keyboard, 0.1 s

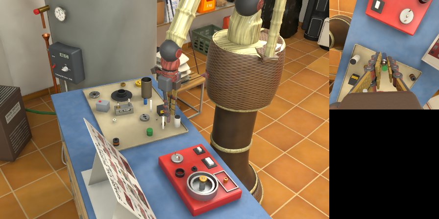R 34 807 1150, 0 100 1, -63 1 -78, 13. Base. Camera 997, 1 57 82, 100 -2 0

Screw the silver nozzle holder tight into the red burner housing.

> d5 f1 s15 q8 x7
